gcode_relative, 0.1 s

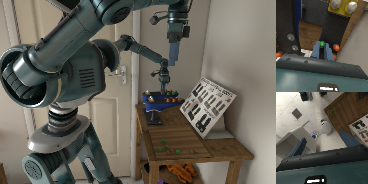R 414 53 486, 0 0 -100, 0 100 0, 110. L 301 644 166, 1 0 -100, -39 92 -1, 16. Base. Camera 475 -613 583, -26 91 -32, 96 28 2

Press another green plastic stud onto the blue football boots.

T2 G91 G1 X0.0 Y0.0 Z0.0 A0.0 B0.0 C0.0 S0.0
